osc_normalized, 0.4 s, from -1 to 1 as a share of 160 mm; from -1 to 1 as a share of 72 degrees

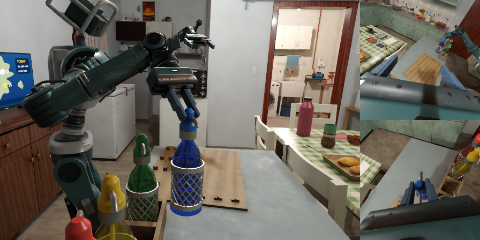R 250 -671 307, 18 -68 -71, -97 -26 0, 27. L 596 -9 499, -4 -93 -37, -100 4 0, 110. Base. Camera 37 -1167 421, 35 91 -23, 93 -36 2

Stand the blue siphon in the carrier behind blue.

[-0.410, -0.326, 0.001, -0.001, -0.001, -0.125, 0.72, 0.000, 0.000, 0.000, 0.000, 0.000, 0.000, -1.00, 0.000, 0.000, 0.000]
